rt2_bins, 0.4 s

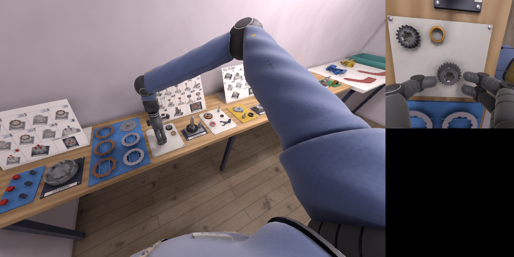R 709 100 851, -3 -1 -100, -96 -28 3, 51, tips 0 -37 161, 15 36 163, -15 36 163. Camera 137 -16 1478, 70 -12 -71, -17 -99 0

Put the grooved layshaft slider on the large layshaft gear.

0 128 128 107 128 128 128 174 128 129 127 128 126 128 128 128 128
